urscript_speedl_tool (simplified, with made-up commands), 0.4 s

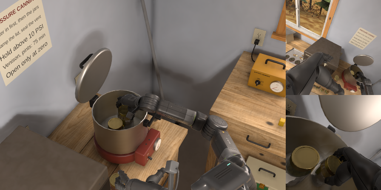R -96 1333 1213, -18 97 18, -69 -26 68, 74, tips 15 4 125, 21 93 125, 4 93 125, -12 88 122, -27 89 109. L -12 878 570, 3 53 85, 99 -11 3, 96, tips 15 12 123, 21 -106 124, 4 -106 125, -13 -107 122, -28 -104 102. Camera 1518, -1 71 71, 100 1 0

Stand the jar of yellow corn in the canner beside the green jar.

right: speedl(in_tool([0.002, -0.001, -0.001, 0.00, 0.00, 0.00]), a=5)
right: rq_move(97)
right: set_thumb([0.000, 0.000, 0.000])
right: set_index([0.000, 0.000, 0.000])
right: set_middle([0.000, 0.000, 0.000])
right: set_ring([0.000, 0.000, 0.000])
right: set_little([0.000, 0.000, 0.000])
left: speedl(in_tool([0.000, 0.000, 0.000, 0.00, 0.00, 0.00]), a=5)
left: rq_move(0)
left: set_thumb([0.000, 0.000, 0.000])
left: set_index([0.000, 0.000, 0.000])
left: set_middle([0.000, 0.000, 0.000])
left: set_ring([0.000, 0.000, 0.000])
left: set_little([0.000, 0.000, 0.000])
